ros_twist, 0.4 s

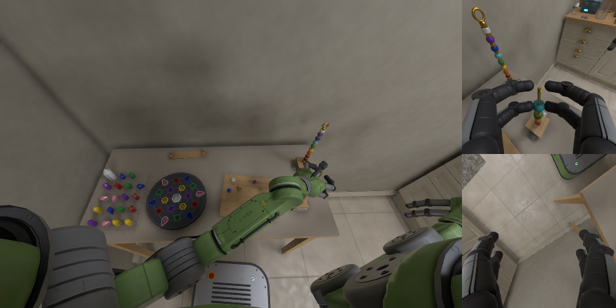R 300 -634 219, 0 0 -100, 51 86 0, 126, tips 18 -74 147, 18 74 147, -18 74 147, -18 -74 147. L 434 -296 237, 51 -68 -53, -80 -60 0, 15, tips 18 15 131, 18 -15 131, -18 -16 131, -18 16 131. Base. Camera 105 1 812, 58 4 -81, 6 -100 0

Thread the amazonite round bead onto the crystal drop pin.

right_twist: {linear: {x: 0.000, y: 0.000, z: 0.000}, angular: {x: 0.00, y: 0.00, z: 0.00}}
right_gripper: {position: 0.126}
right_thumb: {thumb_x: 0.000, thumb_y: 0.000, thumb_z: 0.000}
right_index: {index_x: 0.000, index_y: 0.000, index_z: 0.000}
right_middle: {middle_x: 0.000, middle_y: 0.000, middle_z: 0.000}
right_ring: {ring_x: 0.000, ring_y: 0.000, ring_z: 0.000}
left_twist: {linear: {x: 0.000, y: -0.001, z: -0.068}, angular: {x: 0.00, y: 0.00, z: 0.00}}
left_gripper: {position: 0.015}
left_thumb: {thumb_x: 0.000, thumb_y: 0.000, thumb_z: 0.000}
left_index: {index_x: 0.000, index_y: 0.000, index_z: 0.000}
left_middle: {middle_x: 0.000, middle_y: 0.000, middle_z: 0.000}
left_ring: {ring_x: 0.000, ring_y: -0.002, ring_z: 0.001}
cmd_vel: {linear: {x: 0.000, y: 0.000}, angular: {z: 0.000}}
